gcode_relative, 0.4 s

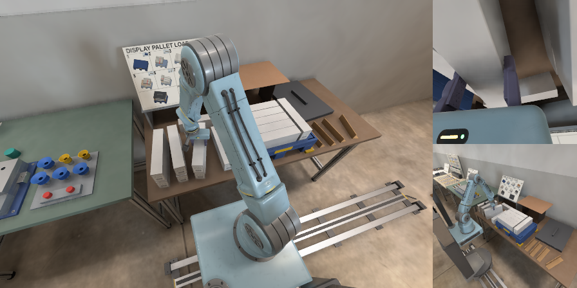R 504 127 133, 0 0 -100, 29 96 0, 50. Base. Camera 11 163 771, 57 -17 -80, -29 -96 0

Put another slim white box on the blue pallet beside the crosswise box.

G91 G1 X-0.7 Y-1.8 Z-0.1 A0.0 B0.0 C0.0 S41.3
